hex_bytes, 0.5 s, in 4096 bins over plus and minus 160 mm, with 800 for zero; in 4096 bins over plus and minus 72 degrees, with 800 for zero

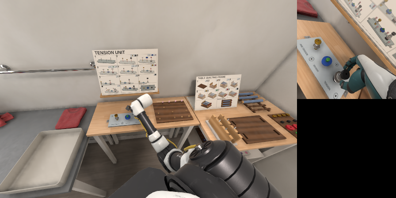R -76 594 504, 1 100 0, -47 1 88, 36, tips 15 22 124, 24 72 125, 7 73 126, -10 41 64, -22 39 56. Base. Head -37 41. Camera 1483, 1 67 74, 100 -1 0

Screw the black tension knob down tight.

8017FB7F67FE801253A4780181A8008087E48018007E08068008028118017FF820800800800800800
